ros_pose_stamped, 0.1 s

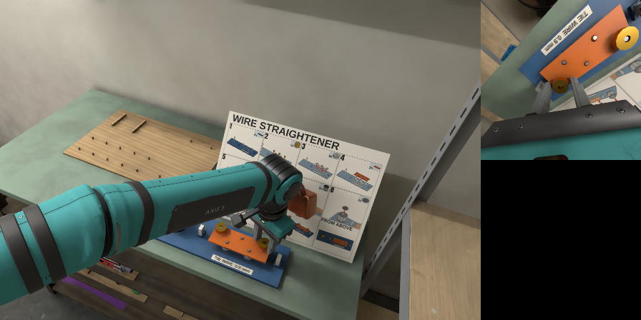R 439 -450 62, -1 0 -100, 74 67 0, 37. Camera -41 -347 763, 74 -4 -67, 1 -100 7
pose: {position: {x: 0.4389, y: -0.4502, z: 0.0621}, orientation: {x: -0.408, y: -0.913, z: 0.001, w: 0.003}}
gripper: {position: 0.0375}

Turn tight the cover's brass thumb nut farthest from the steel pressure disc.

pose: {position: {x: 0.4384, y: -0.4496, z: 0.0627}, orientation: {x: -0.277, y: -0.961, z: -0.003, w: 0.001}}
gripper: {position: 0.0205}
